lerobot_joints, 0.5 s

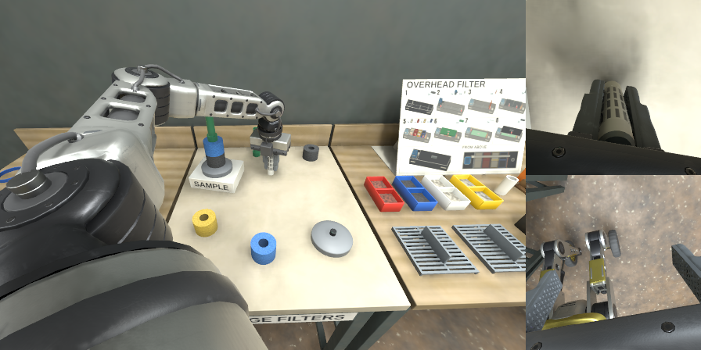R joints -16 125 43 121 -50 90 -131, 315 -252 1110, 0 0 -100, 0 -100 0, 110. L joints 97 73 -114 80 -91 68 -139, 459 510 855, 13 8 -99, 54 -84 0, 20. Torso joints 379. Base. Head 53 38. Camera 92 69 1265, 47 63 -62, 80 -60 0
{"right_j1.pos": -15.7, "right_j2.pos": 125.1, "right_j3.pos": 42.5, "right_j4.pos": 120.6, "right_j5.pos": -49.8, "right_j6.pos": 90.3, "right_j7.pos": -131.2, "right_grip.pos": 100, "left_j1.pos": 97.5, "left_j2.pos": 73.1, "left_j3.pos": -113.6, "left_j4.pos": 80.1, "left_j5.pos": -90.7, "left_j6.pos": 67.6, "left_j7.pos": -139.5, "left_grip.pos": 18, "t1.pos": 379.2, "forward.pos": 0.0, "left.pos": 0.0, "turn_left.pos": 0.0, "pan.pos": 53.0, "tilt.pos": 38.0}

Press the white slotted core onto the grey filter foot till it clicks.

{"right_j1.pos": -15.7, "right_j2.pos": 125.1, "right_j3.pos": 42.5, "right_j4.pos": 120.6, "right_j5.pos": -49.8, "right_j6.pos": 90.2, "right_j7.pos": -131.2, "right_grip.pos": 100, "left_j1.pos": 100.3, "left_j2.pos": 73.0, "left_j3.pos": -110.9, "left_j4.pos": 98.2, "left_j5.pos": -96.1, "left_j6.pos": 74.2, "left_j7.pos": -121.0, "left_grip.pos": 0, "t1.pos": 379.2, "forward.pos": -0.1, "left.pos": 0.0, "turn_left.pos": 0.0, "pan.pos": 53.0, "tilt.pos": 38.1}
